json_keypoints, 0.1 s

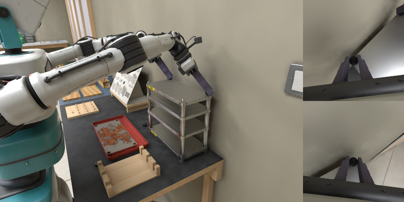R 723 -131 318, 50 -35 -79, -58 -82 0, 27. L 714 170 317, 46 -34 -82, -59 -81 0, 27. Base. Camera 192 -678 582, 39 84 -38, 89 -44 -5
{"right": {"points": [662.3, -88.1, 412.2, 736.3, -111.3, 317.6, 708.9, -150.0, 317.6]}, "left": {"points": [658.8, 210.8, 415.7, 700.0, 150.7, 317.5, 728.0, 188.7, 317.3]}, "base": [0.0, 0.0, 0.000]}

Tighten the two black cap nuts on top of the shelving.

{"right": {"points": [662.3, -88.3, 412.3, 728.1, -122.8, 317.6, 716.6, -139.1, 317.6]}, "left": {"points": [671.3, 222.6, 415.7, 706.3, 162.6, 317.3, 722.0, 175.0, 317.5]}}
